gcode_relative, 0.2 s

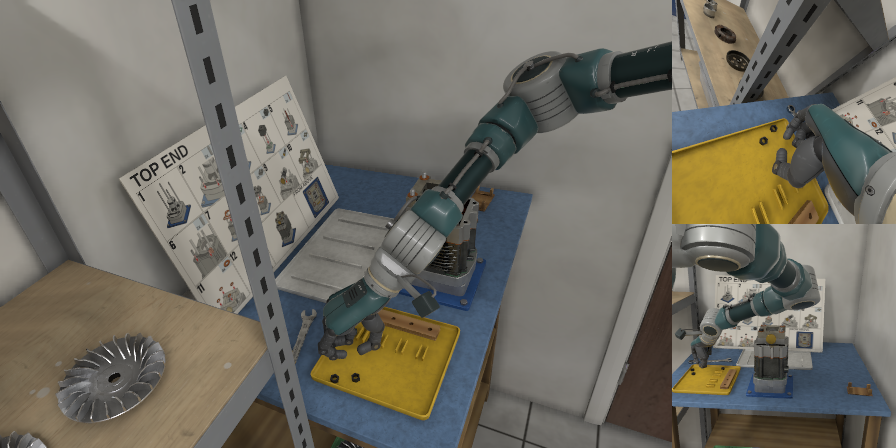R 563 49 832, 3 2 -100, 78 62 4, 7, tips 18 31 107, 18 63 108, 7 43 74, -10 40 66, -21 39 60. Base. Camera 307 493 1443, 41 -72 -57, -90 -43 -10

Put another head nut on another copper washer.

G91 G1 X-0.1 Y1.3 Z-1.7 A-0.1 B0.3 C0.3 S6.9
